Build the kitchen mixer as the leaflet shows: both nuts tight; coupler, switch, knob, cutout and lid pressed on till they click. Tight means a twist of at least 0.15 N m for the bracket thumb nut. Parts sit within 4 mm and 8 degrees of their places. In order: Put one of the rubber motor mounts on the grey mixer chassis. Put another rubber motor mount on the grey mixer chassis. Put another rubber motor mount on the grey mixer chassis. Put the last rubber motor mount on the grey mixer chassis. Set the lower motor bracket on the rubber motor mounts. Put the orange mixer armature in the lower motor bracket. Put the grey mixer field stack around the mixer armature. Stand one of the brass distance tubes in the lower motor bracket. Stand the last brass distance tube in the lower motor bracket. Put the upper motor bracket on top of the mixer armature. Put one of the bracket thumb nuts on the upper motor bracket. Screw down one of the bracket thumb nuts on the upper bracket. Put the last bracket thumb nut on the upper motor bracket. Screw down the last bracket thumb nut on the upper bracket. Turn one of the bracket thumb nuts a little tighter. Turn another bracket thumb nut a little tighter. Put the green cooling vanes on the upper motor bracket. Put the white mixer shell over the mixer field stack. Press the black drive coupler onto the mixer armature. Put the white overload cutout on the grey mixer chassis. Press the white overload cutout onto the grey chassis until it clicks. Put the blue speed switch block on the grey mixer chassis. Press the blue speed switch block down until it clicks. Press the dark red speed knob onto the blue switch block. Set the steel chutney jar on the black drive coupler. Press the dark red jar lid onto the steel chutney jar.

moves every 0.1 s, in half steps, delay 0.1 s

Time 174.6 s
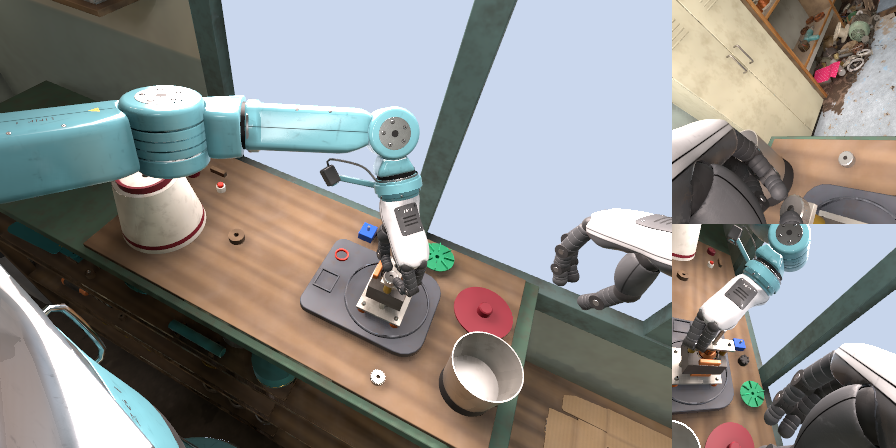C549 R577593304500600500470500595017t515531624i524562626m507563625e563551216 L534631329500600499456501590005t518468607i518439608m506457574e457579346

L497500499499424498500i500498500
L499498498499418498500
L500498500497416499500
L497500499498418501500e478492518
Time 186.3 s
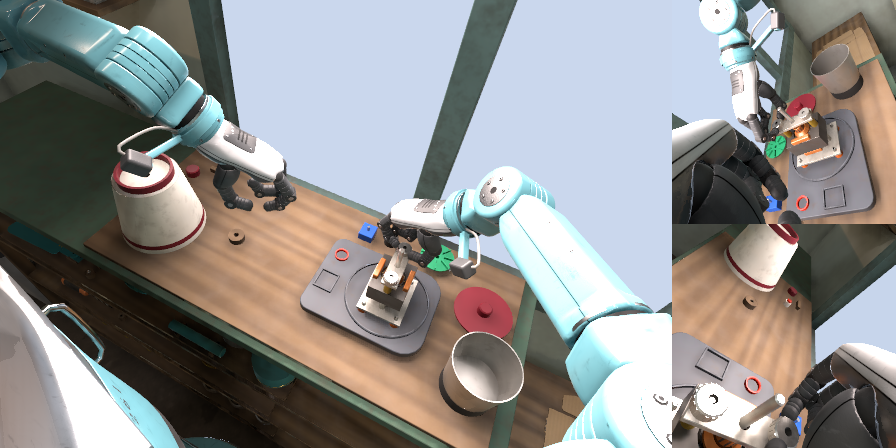C549 R540632342500600502431499572009t518530607i518563608m506545565e559569258 L483608340500600500400500495004t517467606i518439608m506457574e397565378

R503502501500570500500t500503498i501494497
R502500499500560500500t499504498e491424503
R502500499501554502500t499505498i501493497m500500499
R502500499501536502500t499506497i501492496
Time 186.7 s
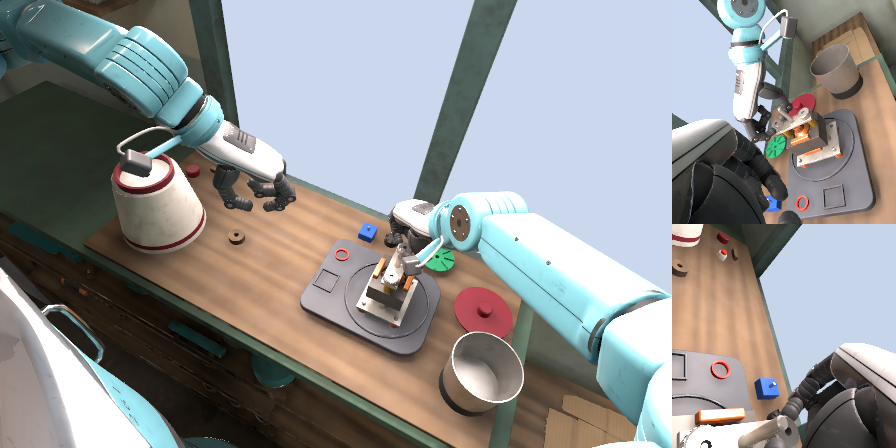C549 R540632342502600501476499597009t518530607i518563608m506545564e558553255 L483608340500600500400500495004t517467606i518439608m506457574e397565378

R502500499501516502500t500506497
Rm500500499
Ri502491496
hold
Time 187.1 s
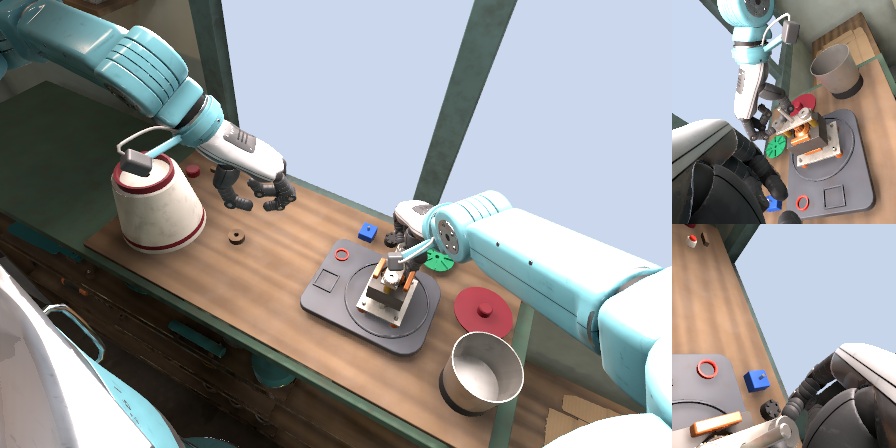C549 R540632342501600502482499598009t518530607i518563608m506545563e557550256 L483608340500600500400500495004t517467606i518439608m506457574e397565378

Rt500504499i501495498
R500500500500502500500t500501500i500499500
R500496500498500501500t499499500i499501500
R503484501499492503500t499498500i499502500e510518486
R503478501499488504500t499497501i499502500e513526483
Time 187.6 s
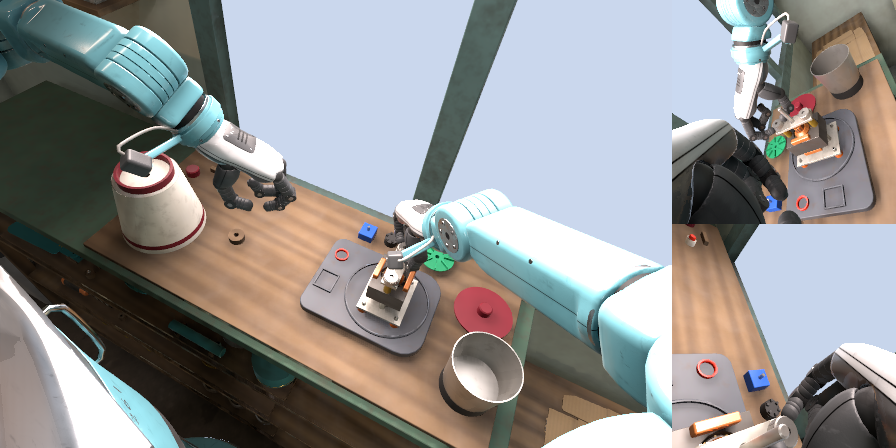C549 R540632342501600501482499598011t518529607i518564609m506545563e557550256 L483608340500600500400500495004t517467606i518439608m506457574e397565378

R502486499t500497500i500503500
Rt500497499i500504499m500499505
Rt500498499m500499506
Rm500501507
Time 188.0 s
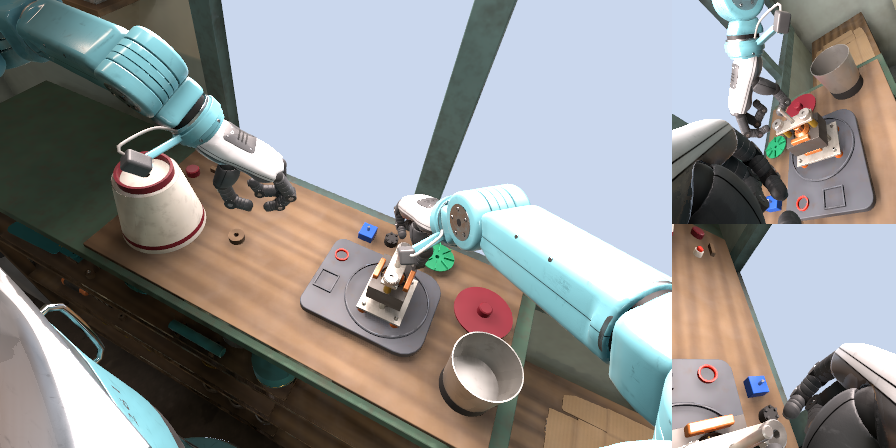C549 R540629342500600501478499597016t517525606i517568608m506544567e559553254 L483608340500600500400500495004t517467606i518439608m506457574e397565378

Rm500500506
Rm500500505 Lt501502503i500497504m500500503
Rm500499504 Lt501512512i499486513m499499515
Lt501525517i500470517m498482538
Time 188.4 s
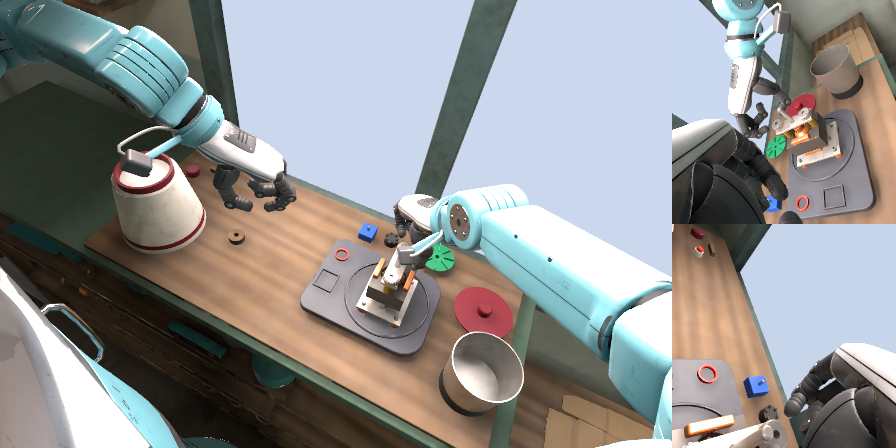C549 R540629342500600501478499597017t517525606i517569607m506544573e559553254 L483608340500600500400500495006t517468608i518437611m506457576e397565378

Lt499535514i505465512m499452547
Lt500530507i506474504m501440534
Lt498520500i506488499m502461514
Lt498510498i503493498m501477500
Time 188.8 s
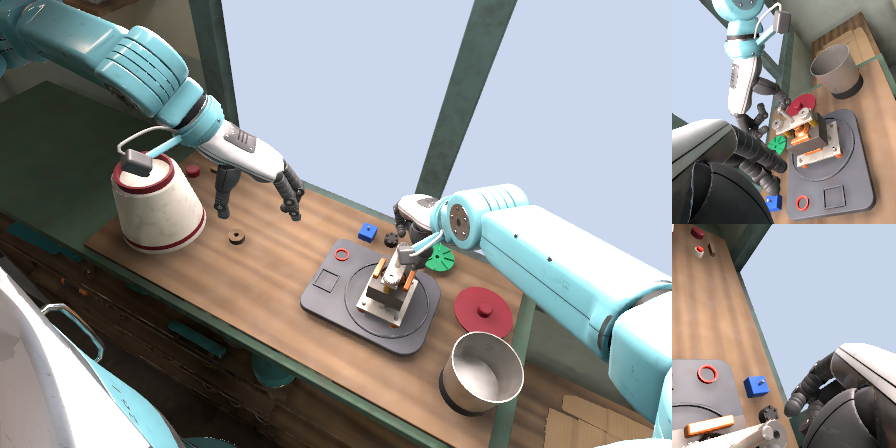C549 R540629342500600501478499597016t517525606i517569607m506543574e559553254 L483608340500600500400500495087t517505625i522399626m505407626e397565378

hold
Lm500493499
R498500501500486500500t500505500i500495500 Lt499492501i500504500m500508500
R499500503500458500500e513566494 Lt500486501i500510500m500513500
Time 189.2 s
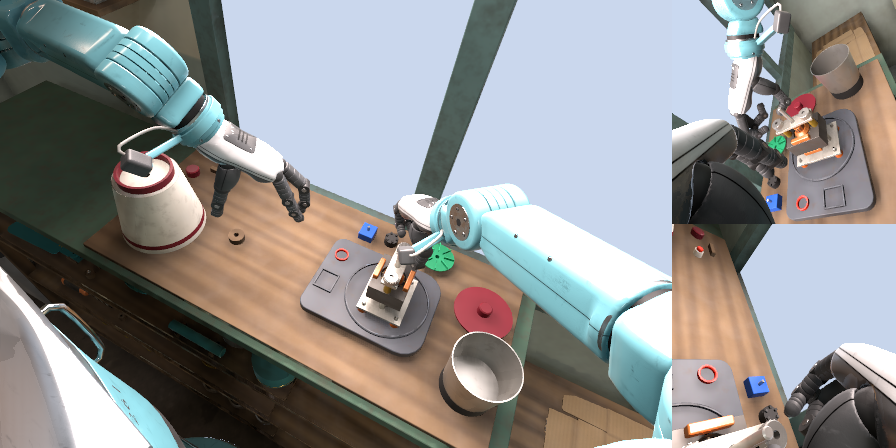C549 R540629342500600501477499597016t517525606i517569607m506543574e559553254 L483608340500600500400500495096t515511623i524397625m506394625e397565378

R501502502500438500500i500495500e511596496 Lt500485501i500509500m500512500
R502502499500426500500i500496500e499600515 Lt500488500i500505498m500512500
R500500500500410500500t500501500 Lt500488500i500507499m500512500
R498502501500396500500t500502500i500498500 Lt500487500i500511500m500512500
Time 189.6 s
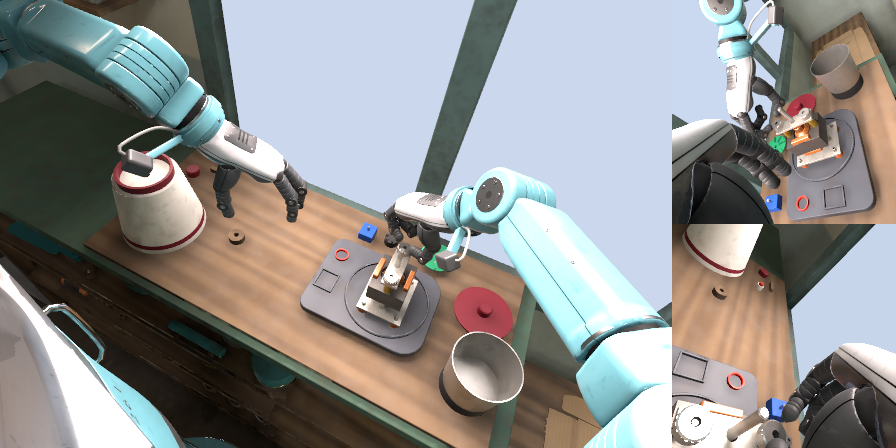C549 R540629343499600500436499577008t517530606i518563608m506543574e560569254 L483608340500600500400500495070t515494625i523408625m506411625e397565378

R497500503500394500500t500499500 Lt500488500i500512500m500512500
R496502501500404500500t501502498i501496498m500500499 Lt500490500i500512500m500512500
R496508501500432500500t500500499i500499500m500501500 Lt500491500i500512500m500512500
R498512501t500504499i500496499m500500499 Lt500492500i500512500m500505500
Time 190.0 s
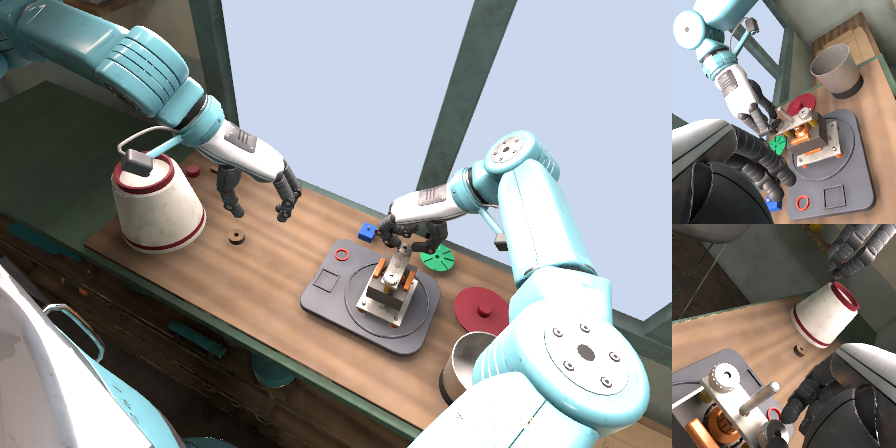C549 R540630343497600500401497513005t518531605i518560607m506543574e546576276 L483608340500600500400500495038t515479625i523425626m506428625e397565378

R503510501499526496500t500501501i500502501m500500501 Lt500497500i500505500m500505500
R504508501497572497500t500501501i500500501m500499500e562500420 Lt500497500i500504500
R506508498499596498500t500502500i500499500m500500497e571492396 Lt500496499i500502499m500503499
R504508499499606498500m500500497e559482398 Lt500499500i500501500m501500500
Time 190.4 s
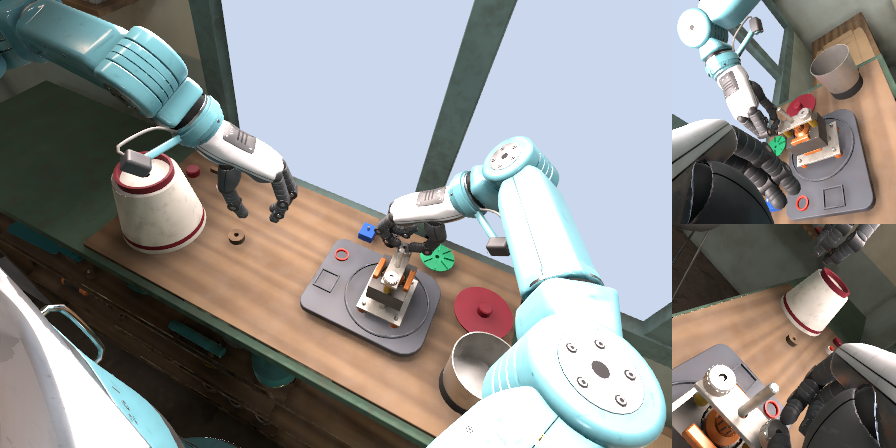C549 R540630343499600500409499541003t517533605i519560606m506543574e551577270 L483608340500600500400500495028t515475625i523431626m506432625e397565378

R503508497500602500500i500499501m500500497e542474418 Lt500499500i500501500m501500500
R501508497501590502500t501499501i500501501m500500497
R501506497500580500500
R501502497502566499500i499503502m500500499
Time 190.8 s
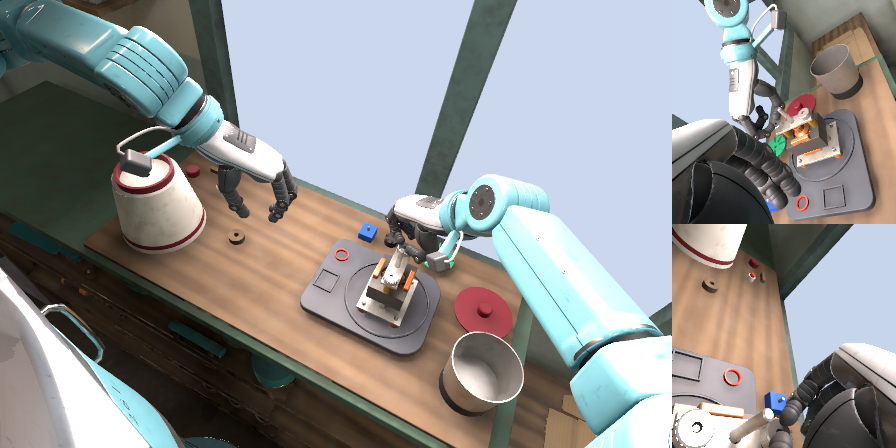C549 R540631343500600500455500589001t517535604i519558605m506543569e560571253 L483608340500600500400500495026t515473624i523433625m507432625e397565378

R499494498503546501500m500500501
R499492498501512502500m500500502
R498494501500470500500t500499501i500502501m500500502
R498498501500442500500m500500502e496544512
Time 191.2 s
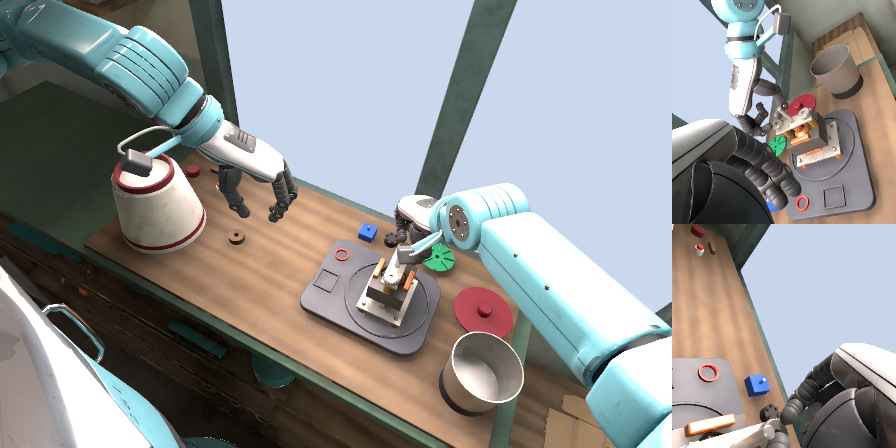C549 R541630342500600500475500597004t518533605i518561607m506543570e561566250 L483608340500600500400500495026t515473624i523433625m507432625e397565378

R499500503500426500500m500500502e488568527
R500500500500410500500m500500503
R498500501501396502500
R497500503503392501500
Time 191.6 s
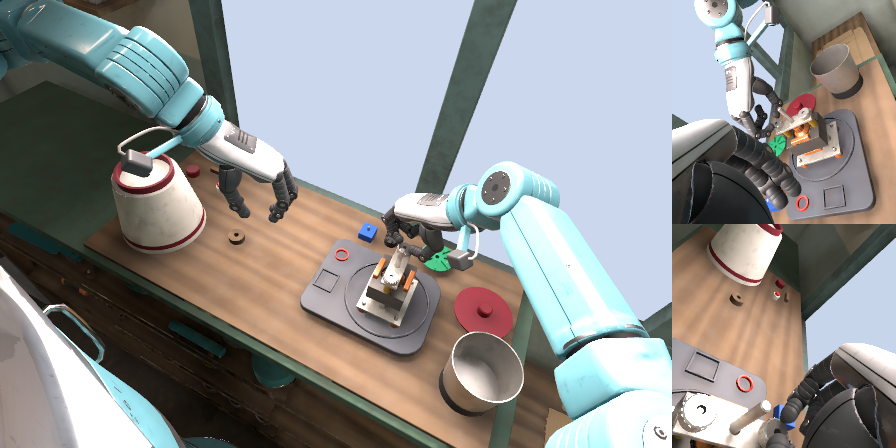C549 R541629342499600500427500568005t518533606i518561608m506543573e559576256 L483608340500600500400500495026t515473624i523433625m507432625e397565378

R497502503502398499500
R498506501500424500500
R497510499499456498500
R502512499499510496500
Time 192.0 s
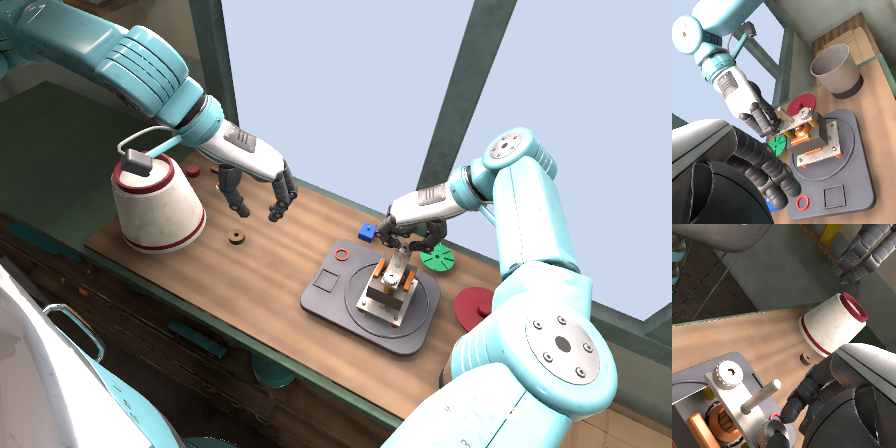C549 R540630343497600500401497512005t518533606i518561608m506543574e547578275 L483608340500600500400500495026t515473624i523433625m507432625e397565378

R504510501499560496500
R504510499497592497500e570508399
R504508499497604499500t500499502e562496395
R503508497499606498500
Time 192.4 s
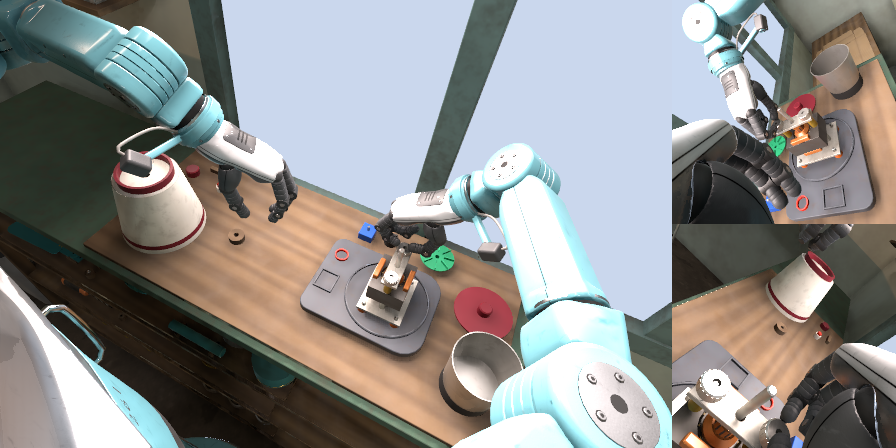C549 R540630343499600500415499553004t517534605i518562607m506543574e553580266 L483608340500600500400500495026t515473624i523433625m507432625e397565378

R503508497502598499500t500498503i499499501
R501508497503588501500
R501504497503572501500t501498503
R499496496501550502500t501497503
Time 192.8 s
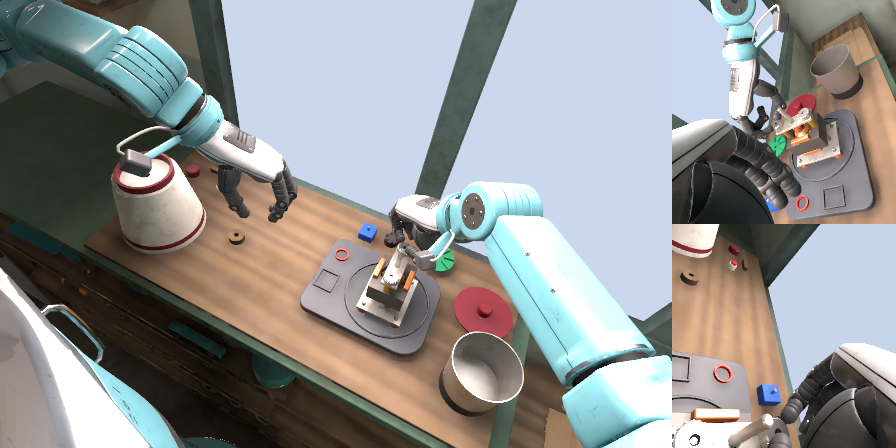C549 R541630343500600500466500594004t517534605i518562608m506543574e561575251 L483608340500600500400500495026t515473624i523433625m507432625e397565378

R497494497501512502500e503486495
R497496499500464500500t501497502i500499499
R501498502502432499500
R499500503500414500500t500501499e480542542
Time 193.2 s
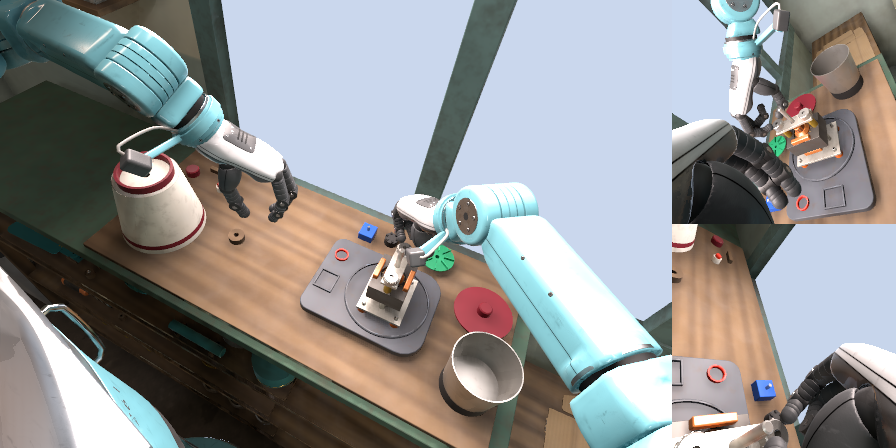C549 R540630342500600500462500593006t518531608i518561608m506543574e561573250 L483608340500600500400500495026t515473624i523433625m507432625e397565378

R499500503500400500500
R496500501501392502500t500502498
R497500503503394501500t500501499
R496502501502406499500
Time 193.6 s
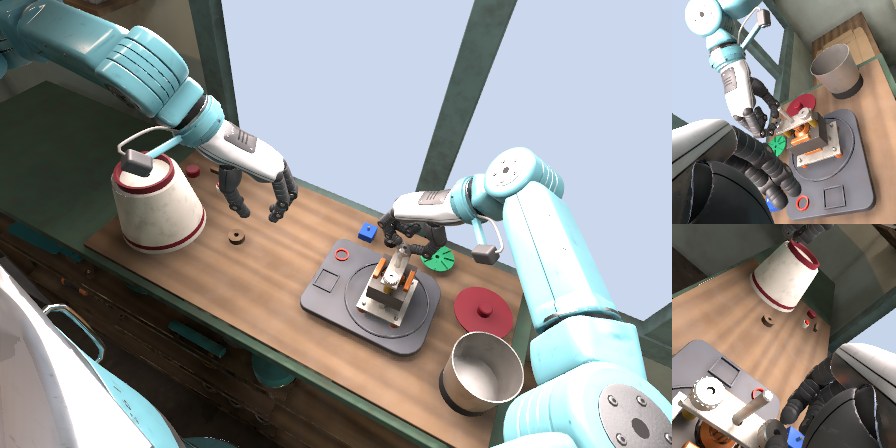C549 R540630343498600500407498538005t518532607i518561608m506543574e552580268 L483608340500600500400500495026t515473624i523433625m507432625e397565378

R497508499499434498500
R500512500499476498500
R504512501499532496500e528504465
R504510501497574497500e561510417
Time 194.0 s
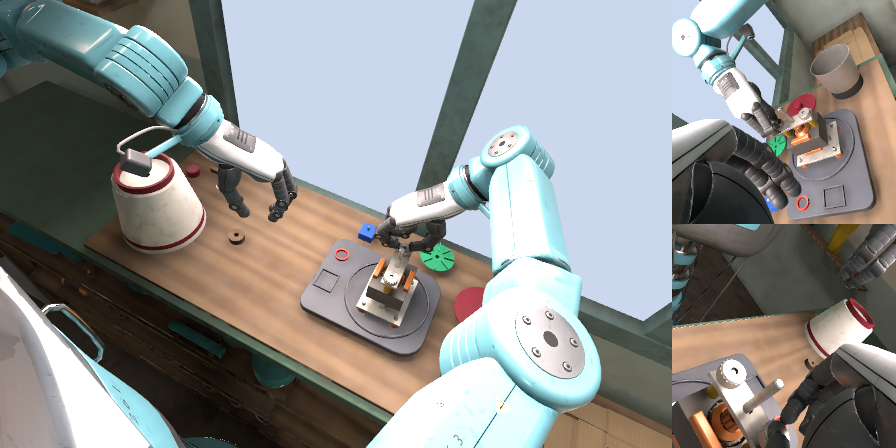C549 R540630343497600501401497514004t518533605i518561608m506543574e545579277 L483608340500600500400500495026t515473624i523433625m507432625e397565378

R504510499497598499500e568508393
R503508497499608498500
R503508495500604500500t500498503
R501508496500592500500
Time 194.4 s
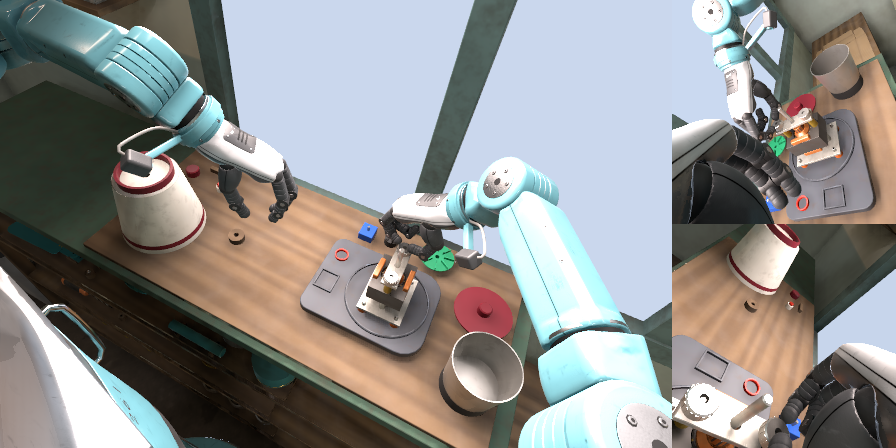C549 R540631343500600500432500573004t517534605i518562608m506543574e557580259 L483608340500600500400500495026t515473624i523433625m507432625e397565378

R501506496502582499500
R499500496503564501500t501497503e512474473
R497494497503538501500
R499494498501490502500t502496503
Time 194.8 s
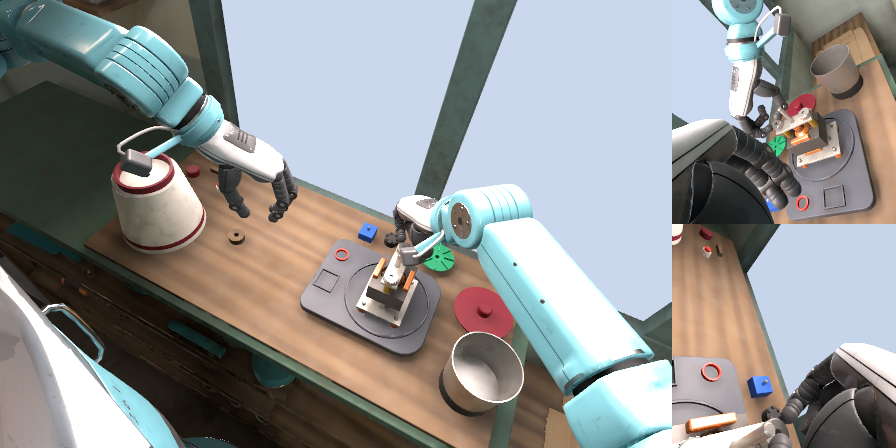C549 R541630343500600500477500597004t517533606i518562608m506543574e561575249 L483608340500600500400500495026t515473624i523433625m507432625e397565378

R500498500500446500500
R501500502500422500500t500500499
R499498503502406499500t500502498e474538555
R497498503503394501500
